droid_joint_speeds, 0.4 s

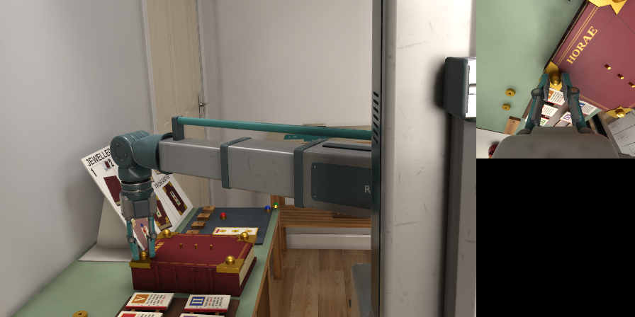R joints -63 91 128 138 0 -91 35, 383 645 84, 0 0 -100, 47 -88 0, 22. Torso joints 608. Camera -597 282 510, 97 14 -22, 13 -99 -5

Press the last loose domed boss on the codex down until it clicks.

[0.00, 0.02, 0.000, 0.000, 0.00, -0.02, 0.00, 0.70, 0.000]
